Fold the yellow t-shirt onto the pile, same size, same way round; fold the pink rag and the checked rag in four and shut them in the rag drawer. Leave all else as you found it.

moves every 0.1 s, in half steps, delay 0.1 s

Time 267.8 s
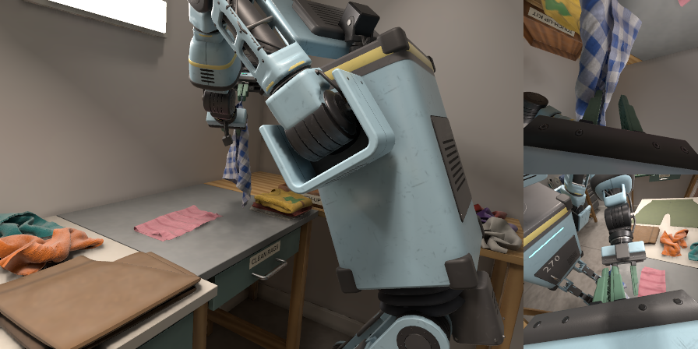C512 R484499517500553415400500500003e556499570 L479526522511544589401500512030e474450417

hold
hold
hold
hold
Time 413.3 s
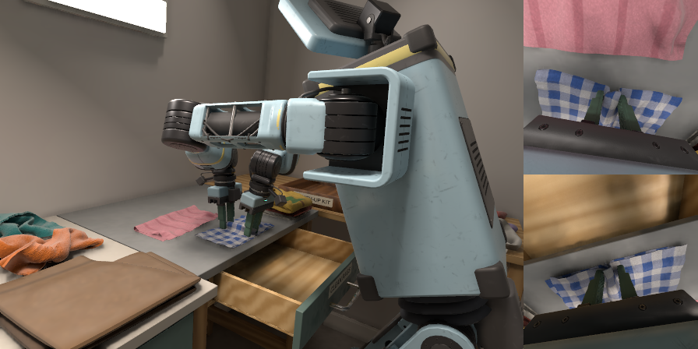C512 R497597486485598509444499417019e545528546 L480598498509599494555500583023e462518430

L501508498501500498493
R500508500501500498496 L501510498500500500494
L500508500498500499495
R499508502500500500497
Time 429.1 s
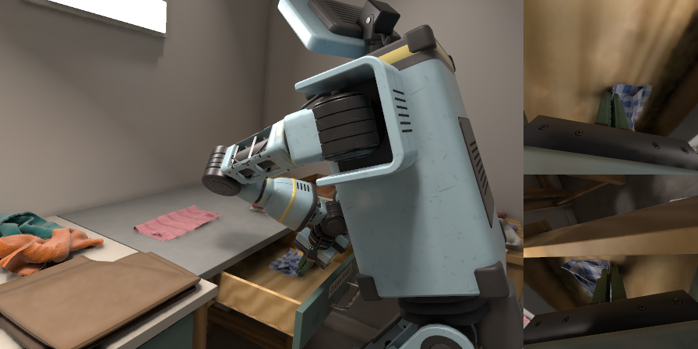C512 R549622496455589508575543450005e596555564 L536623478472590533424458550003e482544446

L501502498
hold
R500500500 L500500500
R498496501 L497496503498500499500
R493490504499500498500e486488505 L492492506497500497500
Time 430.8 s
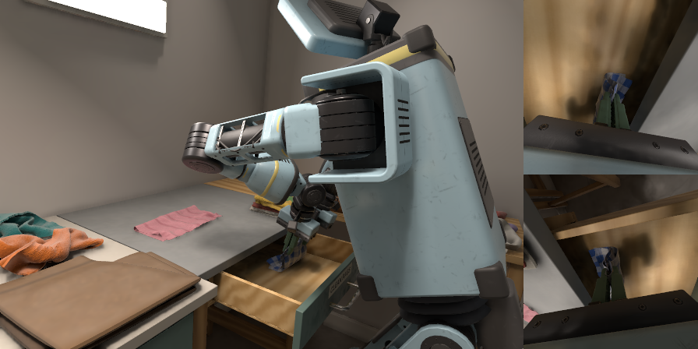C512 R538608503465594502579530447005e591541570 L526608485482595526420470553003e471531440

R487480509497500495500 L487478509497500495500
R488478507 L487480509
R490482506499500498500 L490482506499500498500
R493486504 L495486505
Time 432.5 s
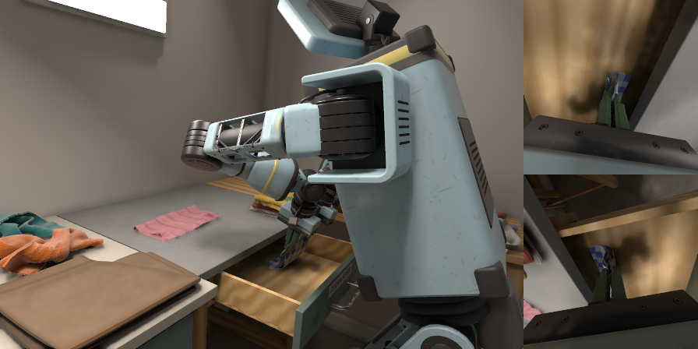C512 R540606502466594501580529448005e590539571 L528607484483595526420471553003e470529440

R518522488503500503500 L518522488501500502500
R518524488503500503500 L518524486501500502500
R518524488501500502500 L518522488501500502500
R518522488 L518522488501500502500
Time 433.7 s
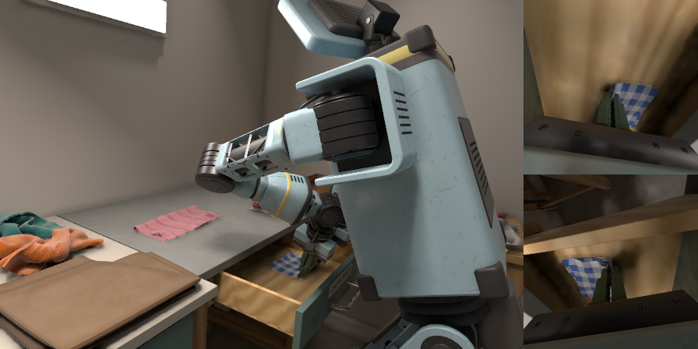C512 R551620495466594501580529448005e594551566 L538620476483595526420471553003e478542443

R510508494495500495500e501500498 L510508494497500495500
Re501500498
R502502499 L501504498499500498500
R500500500501500498500
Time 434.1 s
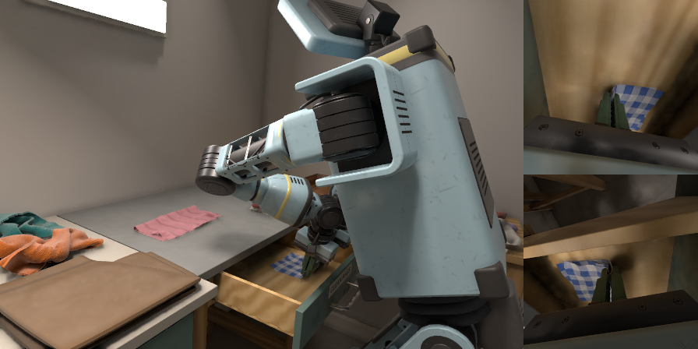C512 R552621494469595499581526447005e593551566 L540622475485596525420474553003e478544443

hold
L500500500
R500502500500500500514 L500500500500498500516
R501500498 L501498498
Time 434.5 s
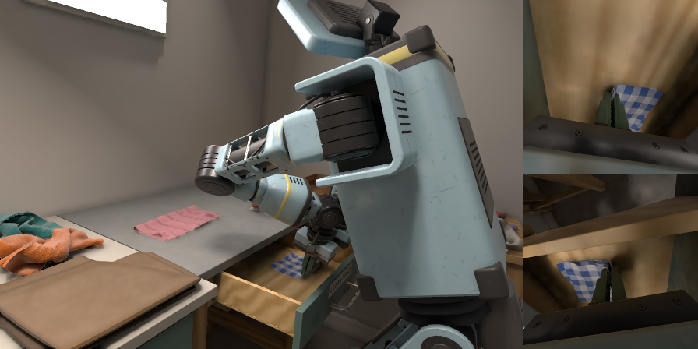C512 R552621494469595499581526447005e593551566 L540622475486596524419474553003e478543442

R501498498498502499500 L502496499
R501496498 L502494499499500498500
R504496499499500498500 L503496497497500497500
R510498501497500495500 L503498490497500495500e497492497
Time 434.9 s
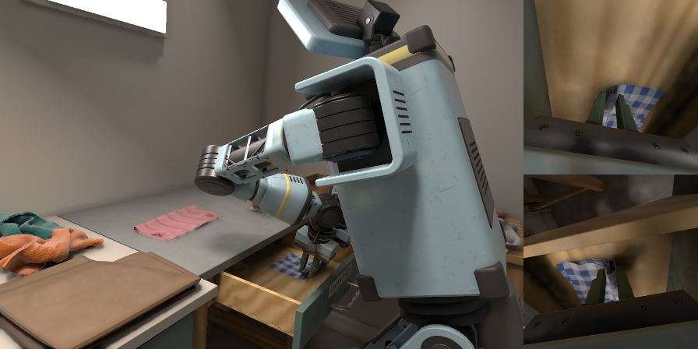C512 R552621493470595499580525446019e593551566 L540621475487596524419476553019e478543442

R512500503495500495500 L502500486495500495500
R517500507494500492500 L499500481494500492500
R520500510494500490500 L498500477494500490500
R521500514494500490500 L497500474494500490500
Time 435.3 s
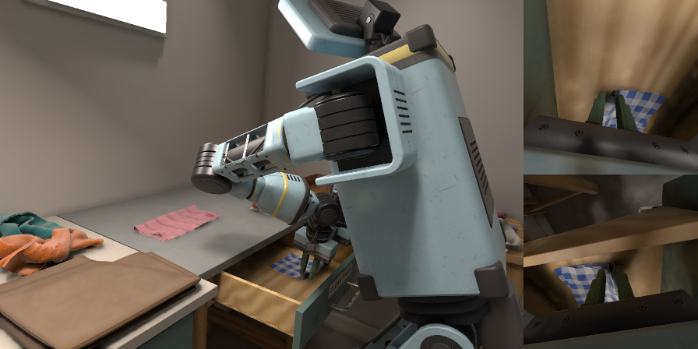C512 R556621494475597495582519445019e595549567 L540621471491598520418482554019e476542441

R521498514493500488500 L495498474492500490500
R517492515491500487500 L494494478491500487500
R511486513491500487500 L490486483491500487500
R503476513490500485500 L489474493490500485500
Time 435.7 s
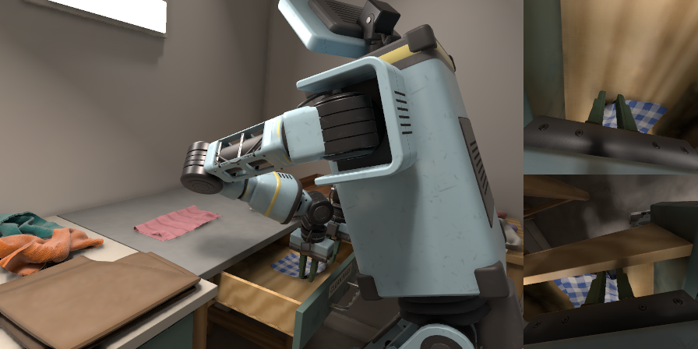C512 R560620498483598490583508444019e600544570 L539620466500599515417492554019e471541435

R494464513486500482500 L487464501489500480500
R486452515487500480500 L483454510487500480500
R477446517489500480500 L477446515487500480500
R470440519490500485500 L471438523490500483500
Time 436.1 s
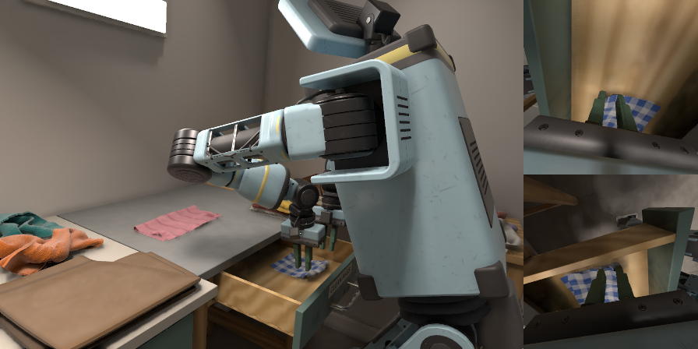C512 R558611501497598481583492444019e600535573 L536611467513599506417508555019e465534430

R465436522491500487500e483446510 L466434528491500487500e477442484
R457434528494500492500 L461434531
R455436529 L458438532
R457444530500500500500 L456444532
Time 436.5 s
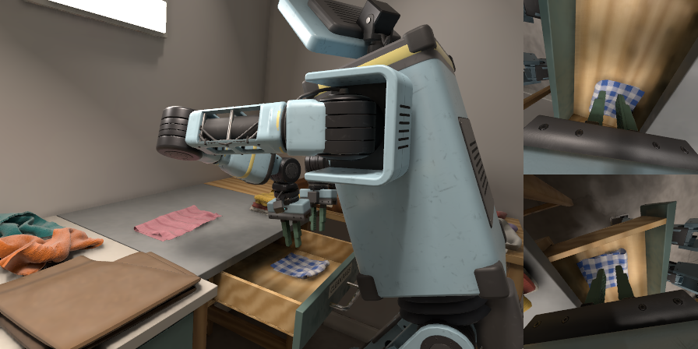C512 R549597506504597476582483445019e596524575 L528597473521598501417517554019e460522426

R460454526503500503500 L461454531501500502500
R475474516 L476474519
R490492506 L492492506
hold
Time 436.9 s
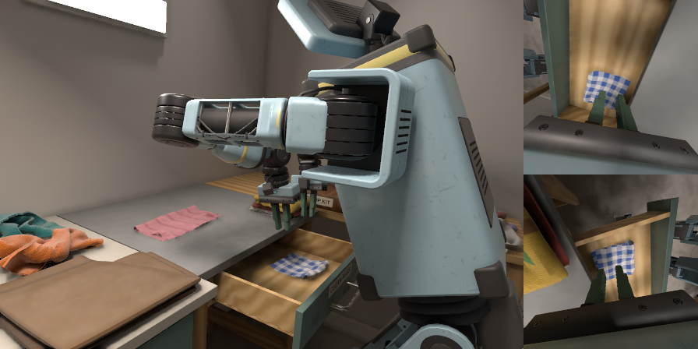C512 R543589510503597477582485445019e595518576 L522589478520598502417516554019e458516424

hold
hold
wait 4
R494494500500500500540 L491494504501502502540
R485488500500502500540 L480486507501506502540
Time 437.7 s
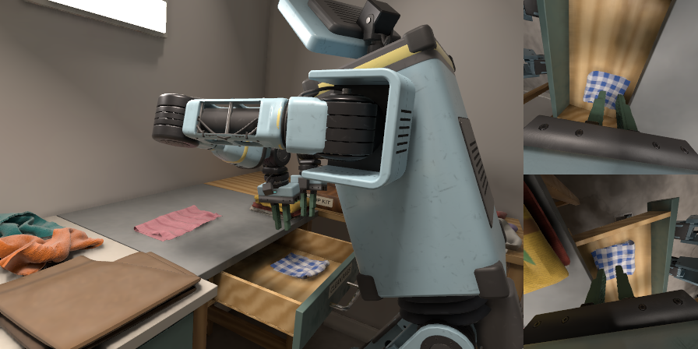C512 R542589510503597477582485445020e595518576 L521589478520598502417516554019e458516424

R477484500501506502540 L471480509501508504540
R473480499503508505527 L466478510501508504533
R471478499503510505500 L462476511503510505500e495476488
R468478498501512504500 L458478511503512505500e493476486
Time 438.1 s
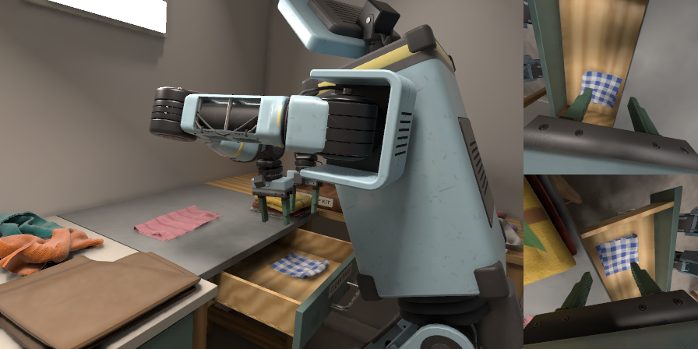C512 R537585510499598478580488441068e593516575 L515585480517599502420513559068e458513422

R464480496501514504500e476484496 L455480513503514505500e495480486
R459482497503516505500 L450480516503516505500
R458484495503518505500 L444484516503518505500
R455488492503520505500 L441488513503520505500
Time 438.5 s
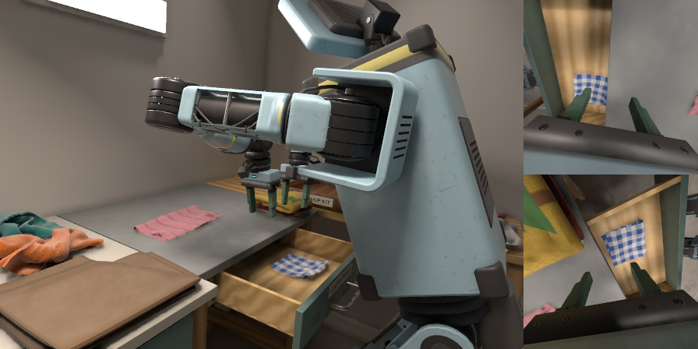C512 R529581509494598480573491432068e588514575 L505580483513599502427508568068e457508419

R449490488503522505500 L439490513502522507500
R446490486505524505500 L434490515502524507500
R442490484505528505500 L431490517505526505500
R440492484505530505500 L429492516505528505500e497492489
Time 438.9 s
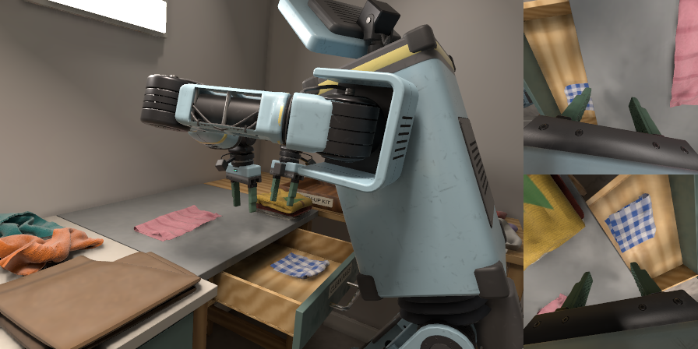C512 R518578506487598484561495421068e579513572 L491578486510599502439504580068e455507416

R439494482503530505500 L429494516505532505500
R437494481503530505500 L429494518503532505500
R434498482503532505500e444494470 L430496521501532504500
R434500484501534504500 L432500521501534504500
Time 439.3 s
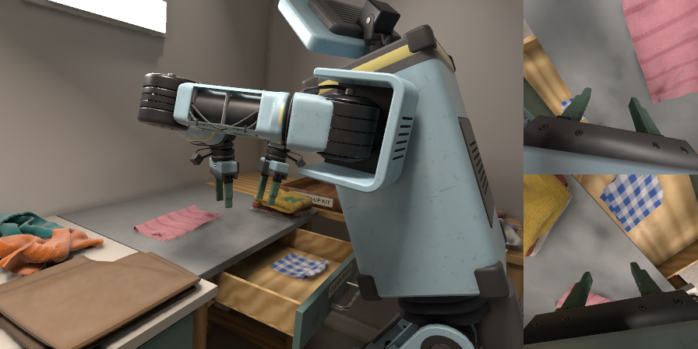C512 R505577502481598491541499409068e567513567 L476576489507600503459500591068e455507414

R431502486499534504500 L434504524501536504500
R431504488499534502500 L436504524499536502500e508506523
R431508488499536502500 L437508527499536502500e510508525
R428510489501538504500 L439510527501536504500e511510530
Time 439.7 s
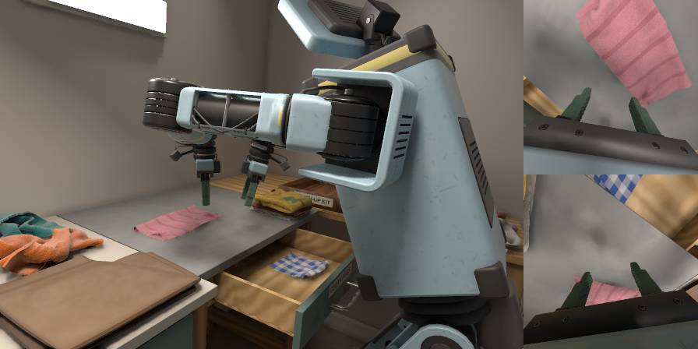C512 R490577499477597496516500401068e556513559 L461577495506600501484500599068e456509417

R430514490501536504500 L444514524501536504500e511516530
R432512492501534504500 L446512525501536502500e514512533
R438514494501532504500 L453514522499534502500
R441516497501530504500 L455514521501532502500
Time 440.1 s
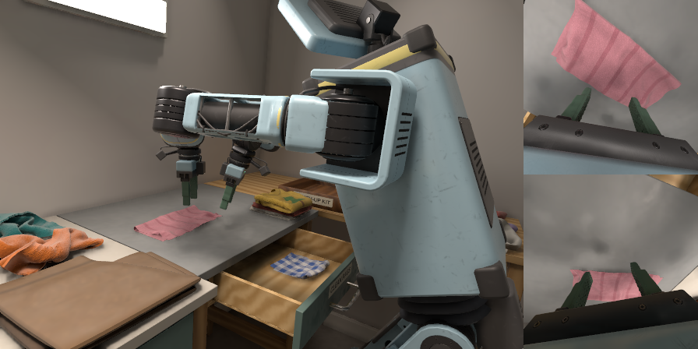C512 R475580497474597503489500401068e546515550 L449580500505600500511500599068e458512424

R446518500501528502500 L461518521501528502500
R450520501499526502500 L464520519501524502500
R454524500499522502500 L469522516501522502500
R458526501501520502500 L471526515499522502500
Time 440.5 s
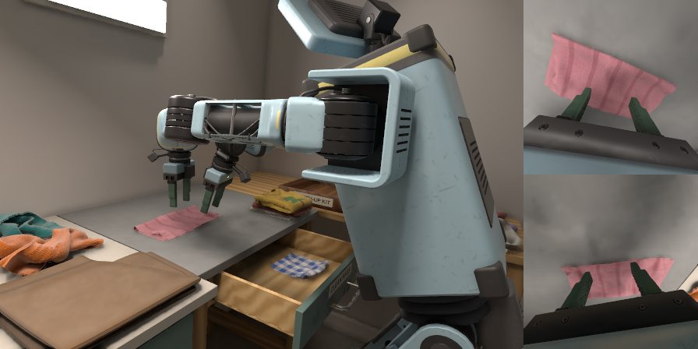C512 R464584497474596508469500405068e539518541 L441584504503600500531499595068e462515431

R462526502501518502500 L476528514499520502500
R468526504501516502500 L480528511501516502500
R472524503501514502500 L480522511501514502500
R479520503500512500500 L485518508501512502500
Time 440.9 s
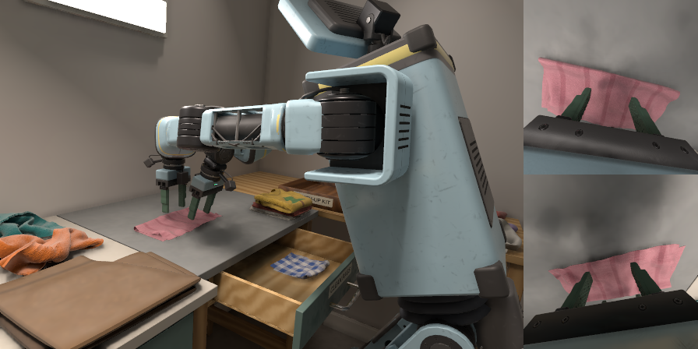C512 R456590497474596513457500410068e535523533 L436589507502600499544500590068e467520438

R487510501500506500500 L492512506
hold
R500500500
hold
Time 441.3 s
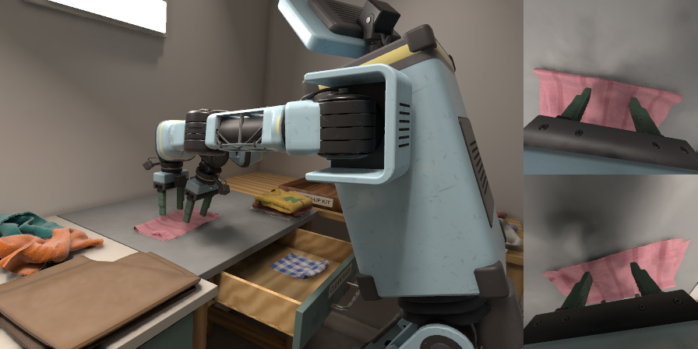C512 R454592497474596514453500412068e533525529 L434591508501600500547500588068e470523441

hold
hold
L500498500
hold
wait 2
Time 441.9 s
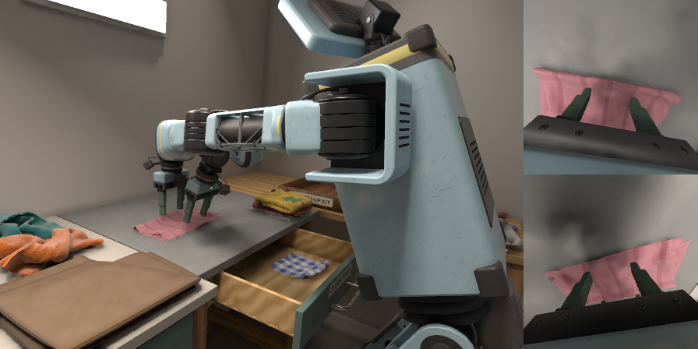C512 R454592497474596514453500412068e533525529 L434591508501600500547500588068e470522441

R498506501 L498506499
R495510503 L498512499498500499500
R495516503 L498518501
R495516503501500502500 L498520501
R495516503 L498518501500498500500
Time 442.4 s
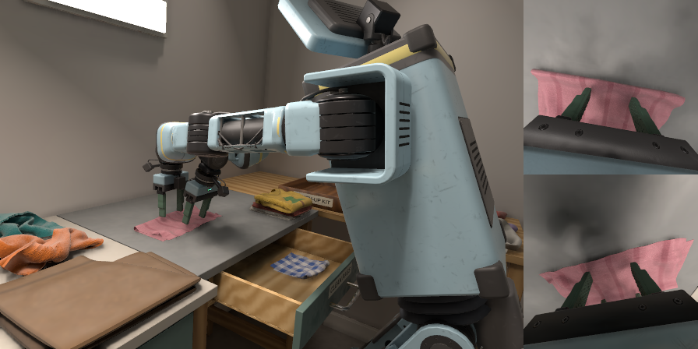C512 R453594498474596514453500412068e533526528 L434593508502600499547500588068e472524443

R495512503 L498514499
Re498496499 L498508499
hold
hold
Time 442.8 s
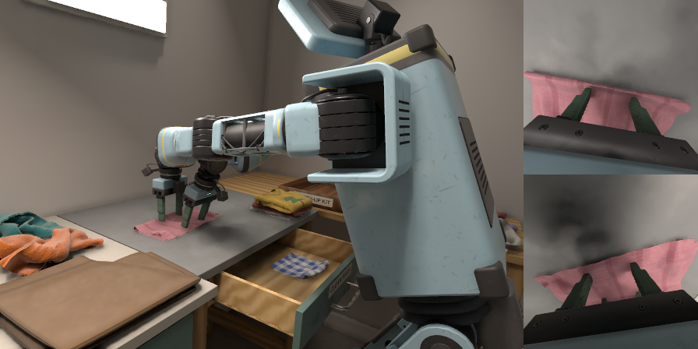C512 R452596498473595514453500412068e533527528 L433597508502600499546500589068e473526445

hold
hold
R500504500 L500504500
R498506501 L500508500
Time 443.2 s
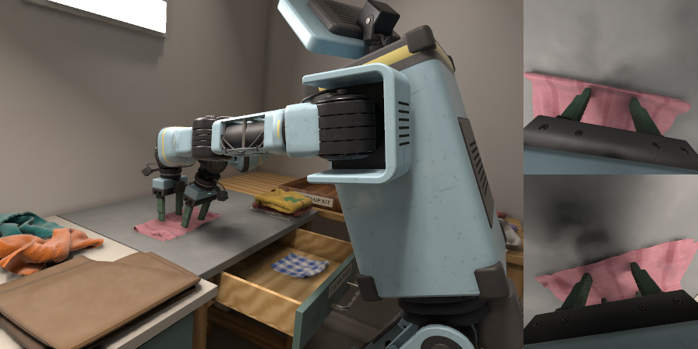C512 R452596498473595514453500412068e533526528 L433596508502600499546500589068e473526445

R498508501 L502508501
R498508499 L500506500
L500508500
L500508500
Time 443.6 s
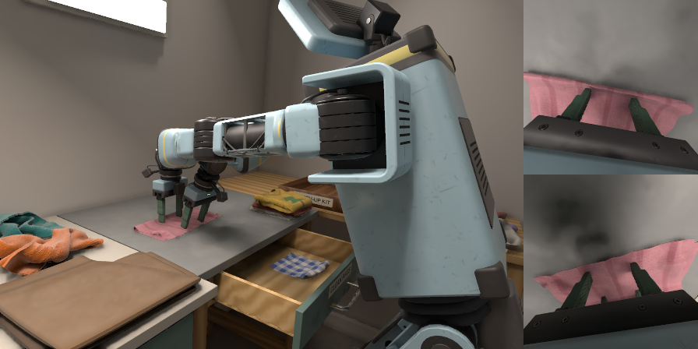C512 R452597498473595514453500412068e532527527 L433598508501600499546500589068e474527446

L500510500
hold
R499508502 L498508499
hold
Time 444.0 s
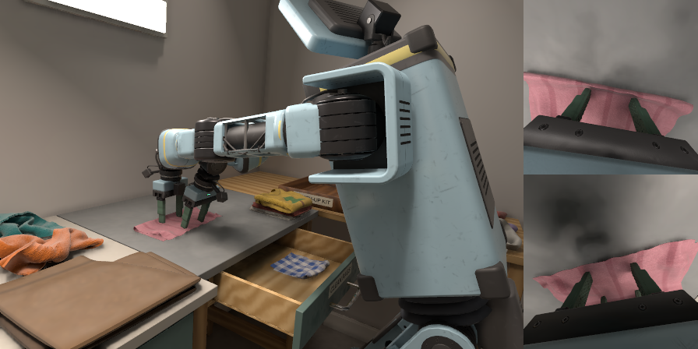C512 R452597498473595515453500412068e532527527 L433598508501600499546500589068e474527446

hold
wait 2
R498510501498500499493 L500508500498500499493
hold
R500508500500500500493
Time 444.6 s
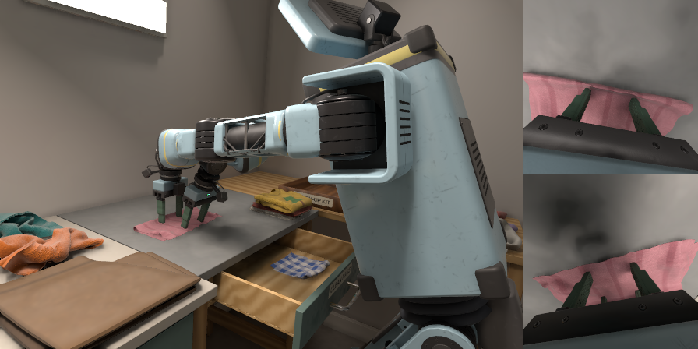C512 R452597498473595514453500412062e532527527 L433598508501600499546500589066e475527447

L499508498500500500493
R500508500498500499493
L499508496498500499493
R500508500500500500493
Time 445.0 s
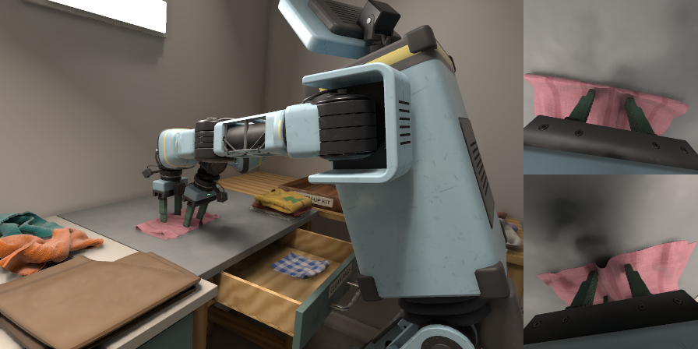C512 R452597498473595514453500412048e532527527 L433598508501600500546500589054e474527446

L501506498498500499493
R500510500498500499493 L501508498
L499508498500500500493
R499508502501500498493
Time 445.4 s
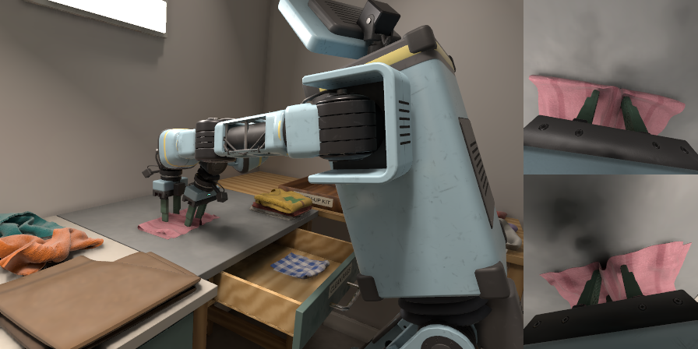C512 R452597498473595514453500412034e532527527 L433598508501600499547500589040e475527446

L499508498498500499493
R498508499500500500497
L501508498498500499497
hold
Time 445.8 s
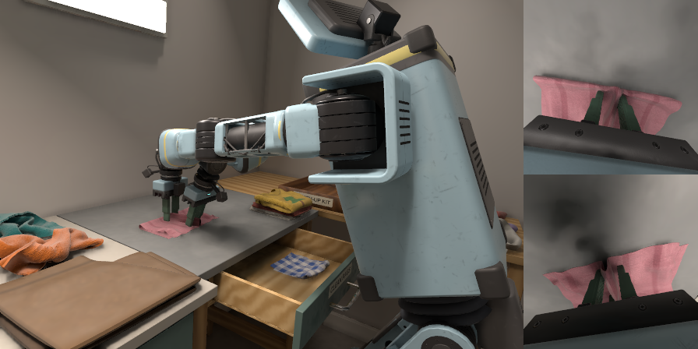C512 R452597498473595514453500412024e532527527 L433598508501600499547500588027e475527447

R499510502
hold
R500508500
L499510498
L499510498501500498503
R499510502
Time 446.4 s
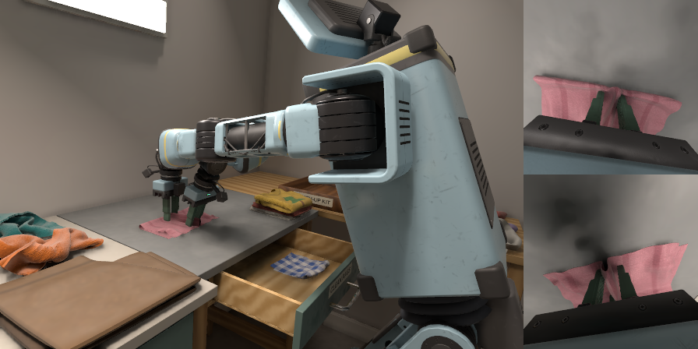C512 R452597498473595514453500412024e532527527 L433598508501600499547500588024e475527447

L499508496498500499497
hold
L501508498
hold
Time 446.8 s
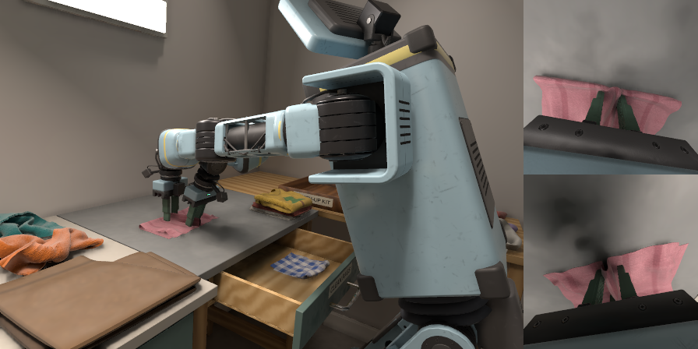C512 R452597498473595514453500412024e532527527 L433598508502600499547500588024e475527446

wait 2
L501508498498500499503
hold
L501508498500500500497
hold
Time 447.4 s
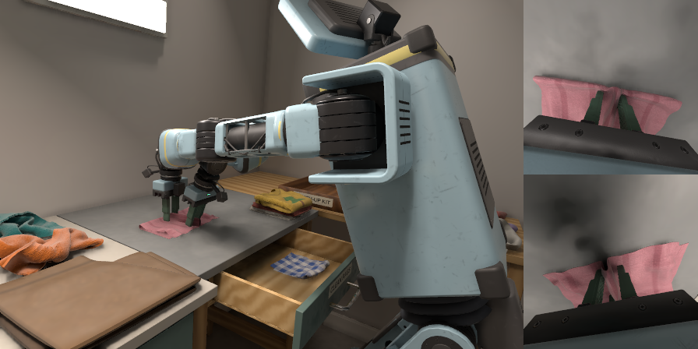C512 R452597498473595514453500412024e532527527 L433598508501600499547500588027e475527447

L499508498
hold
R499510502498500499493 L499508498499500498493
hold
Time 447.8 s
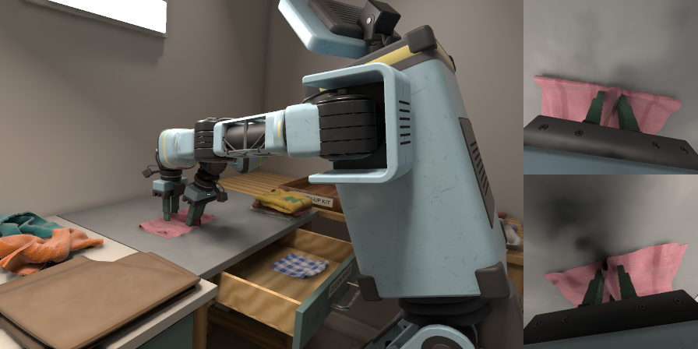C512 R452597498473595514453500412024e532527527 L433598508501600499547500588018e474527446

R500508500501500498493 L501510498498498499493
hold
R500510500500500500495 L501508498500500500496
hold
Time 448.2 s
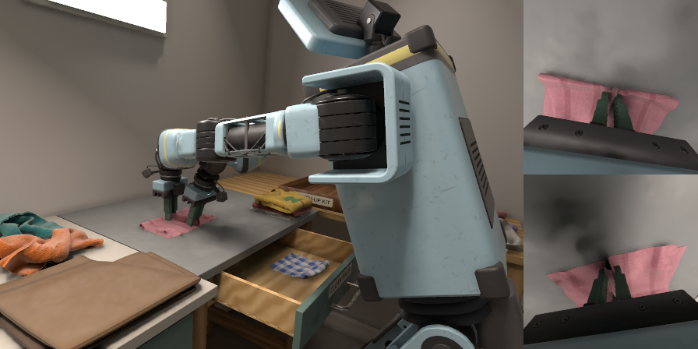C512 R452597498473595514453500412012e532527527 L433598508502600499546500589005e475527447

L499510498498500499497
hold
R499510502501500498496
hold
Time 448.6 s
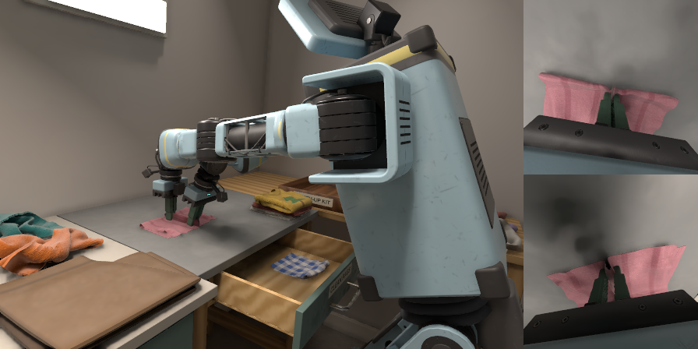C512 R452597498473595514453500412011e532527527 L433598508502600499546500589003e475528447

L499508498
L500508500500500500504
hold
L499510498
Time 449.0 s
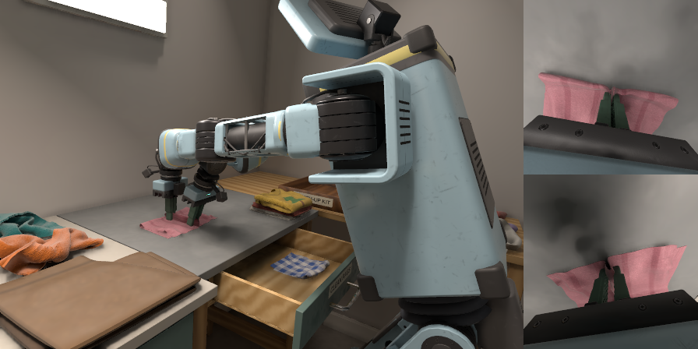C512 R451597498473595514453500412011e532527527 L433598508501600499546500589003e475527446

R501508502
L499508498
R499510502
hold
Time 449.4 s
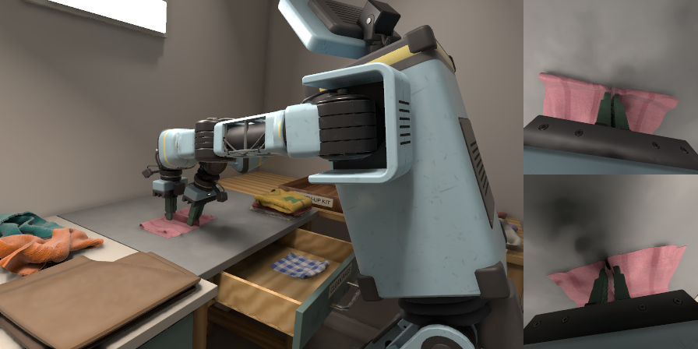C512 R452597498473595514453500412011e532527527 L433598508502600499546500589003e474527446

hold
R499506502 L499504498
R502502501 L501500498
R502496501 L501494498
R502490501 L501488498
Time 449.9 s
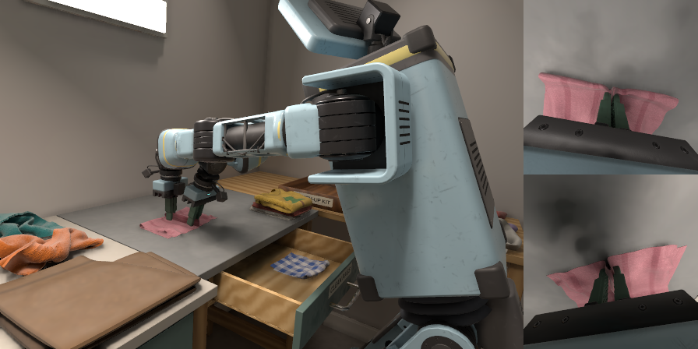C512 R452597498473595514453500412011e532527527 L433598508502600499546500589003e474527445

R502488501500500500497 L500484500
R500482500 L500484500
R501482498 L501484498
R501484498 L501484498
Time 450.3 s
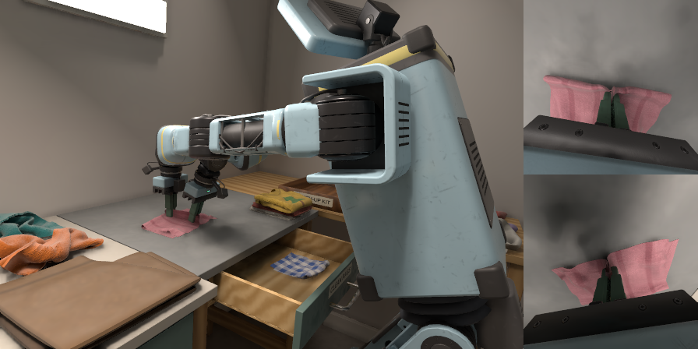C512 R452594498473595514453500411003e533525528 L433594508502600499546500589003e472525444

R500484500 L500484500
R502486501498500499504 L502486501
R502488501 L502488501
R502492501 L501492498
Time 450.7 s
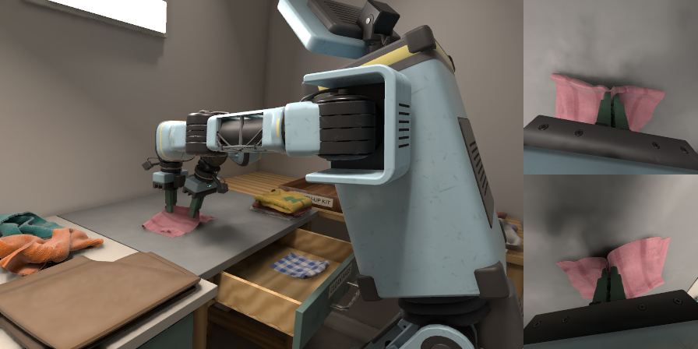C512 R452590498473595514453500412003e533524529 L434591508502600499546500589003e470523442

R501496498 L501496498
L500500500
hold
hold
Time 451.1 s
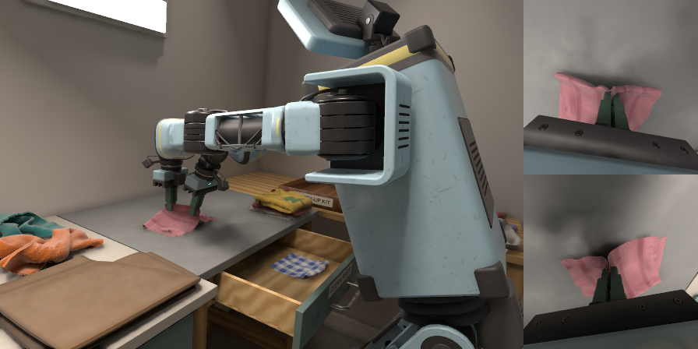C512 R452589498473595514453500412003e533523529 L434590507502600499546500589003e469522441

hold
hold
R500496500 L500494500
R502488501 L502488499
R502482499 L502482499
